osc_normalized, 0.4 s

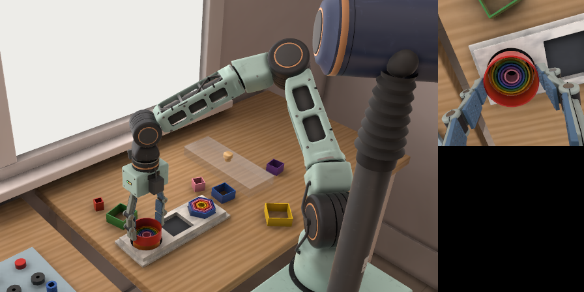R 474 125 69, 0 0 -100, 0 -100 0, 74. Base. Camera -376 784 970, 58 -62 -52, -70 -71 7

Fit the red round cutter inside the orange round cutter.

[0.000, 0.001, -0.130, 0.000, 0.000, 0.000, -0.06, 0.000, 0.000, 0.000]
